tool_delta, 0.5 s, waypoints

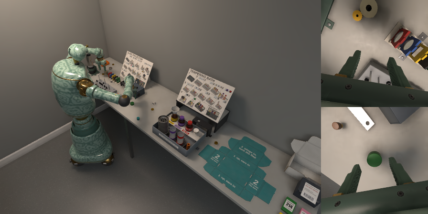R -272 1142 1443, 0 100 0, 95 0 31, 59. L -643 1089 1895, 0 100 1, 93 0 -37, 56. Base. Camera 2008, 0 65 76, 100 0 0

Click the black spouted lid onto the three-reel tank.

R499500500 L539475483500500500497 B500500500
